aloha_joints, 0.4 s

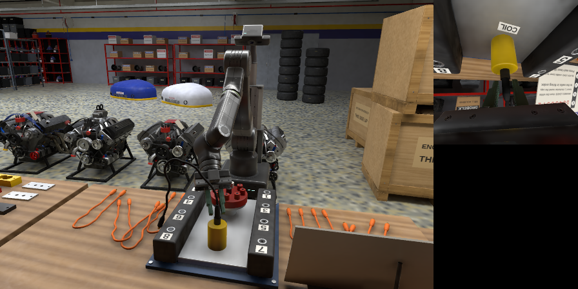R joints 2 39 80 48 26 -63, 707 6 144, 66 30 -68, -40 92 2, 25. Torso joints 408. Base. Camera 1448 170 577, -93 -21 -29, -22 98 1
[0.036, 0.675, 1.391, 0.841, 0.450, -1.093, 0.23, 0.408, 0.000, 0.000, 0.000]

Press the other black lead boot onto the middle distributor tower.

[0.057, 0.617, 1.441, 0.816, 0.474, -1.091, 0.23, 0.408, 0.000, 0.000, 0.000]
